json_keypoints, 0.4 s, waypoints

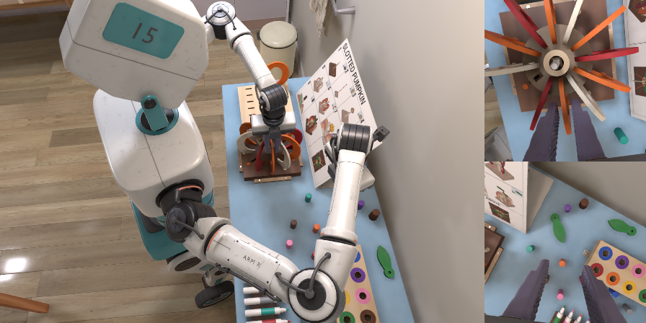R 443 -280 304, 14 0 -99, 0 -100 0, 47. L 375 -7 151, 0 -1 -100, 94 -35 0, 19. Base. Camera 83 -537 1138, 16 47 -87, 91 -41 -6
{"right": {"points": [426.4, -280.3, 422.4, 443.0, -246.8, 303.6, 442.7, -313.4, 303.5]}, "left": {"points": [375.8, -5.5, 270.8, 393.6, -13.6, 150.8, 357.0, 0.0, 150.8]}, "base": [0.0, 0.0, 0.000]}

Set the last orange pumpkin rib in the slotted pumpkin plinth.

{"left": {"points": [377.0, -2.1, 335.5, 395.2, -9.9, 215.5, 358.4, 3.0, 215.4]}}
